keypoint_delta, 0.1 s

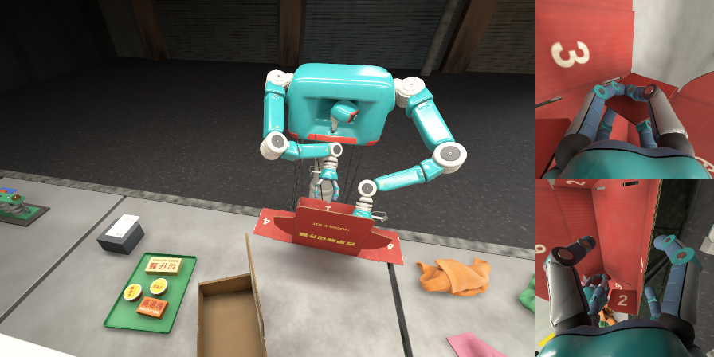R 253 735 792, -16 74 -65, 82 47 33, 99, tips 0 -56 123, 57 0 123, 0 56 124, -56 0 124. L 352 793 595, -17 81 -57, 54 -41 -74, 1, tips 0 7 122, 7 0 123, 0 -8 123, -7 0 124. Base. Camera 1619, -1 62 78, 100 1 0

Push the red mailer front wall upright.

R500522498496490494503498493t500500500i500500500m500500500r500500500 L500506499500505505505501499t500484490i476501482m500522485r528501478 B500500500
